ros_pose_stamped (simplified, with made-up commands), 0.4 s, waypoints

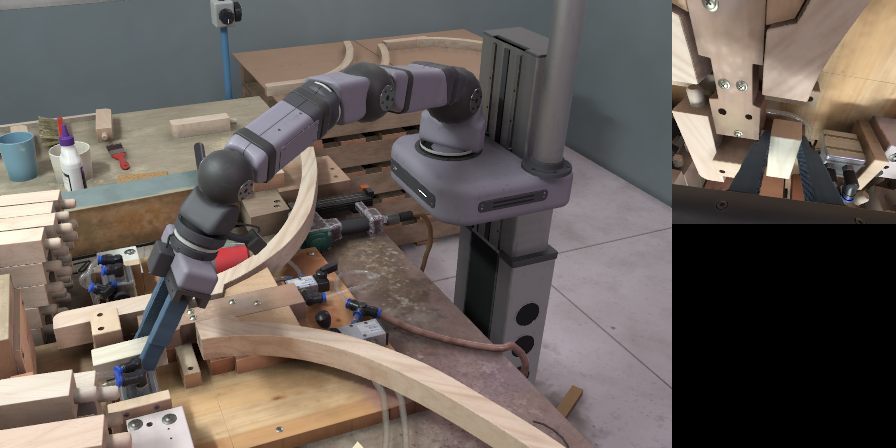R 693 310 901, 48 -1 -88, -1 100 -1, 35. Camera 728 1140 1530, -31 -82 -48, -93 36 0
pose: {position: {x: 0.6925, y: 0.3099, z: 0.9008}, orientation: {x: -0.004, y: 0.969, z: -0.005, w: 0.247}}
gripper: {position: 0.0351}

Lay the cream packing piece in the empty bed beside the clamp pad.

pose: {position: {x: 0.6929, y: 0.3098, z: 0.8873}, orientation: {x: -0.004, y: 0.969, z: -0.004, w: 0.248}}
gripper: {position: 0.0005}
